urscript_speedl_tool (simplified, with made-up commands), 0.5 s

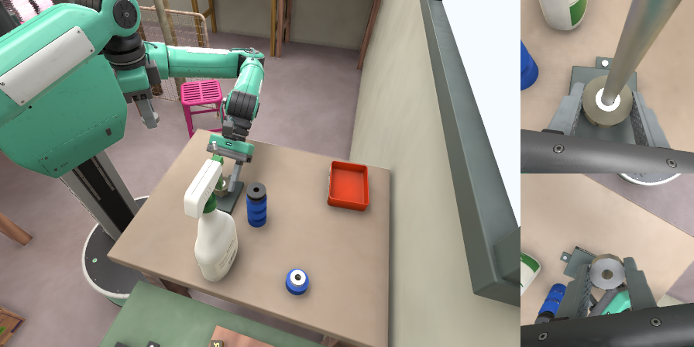R -239 364 479, 0 100 0, -34 0 94, 34. L -104 560 450, -27 69 -67, -93 1 38, 47. Base. Camera 614, 0 76 66, 100 0 0

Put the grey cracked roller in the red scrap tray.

right: speedl(in_tool([0.000, 0.000, 0.000, 0.00, 0.00, 0.00]), a=5)
right: rq_move(255)
left: speedl(in_tool([0.134, -0.001, -0.128, 0.00, 0.00, 0.00]), a=5)
left: rq_move(168)
set_base([0.000, 0.000, 0.000])
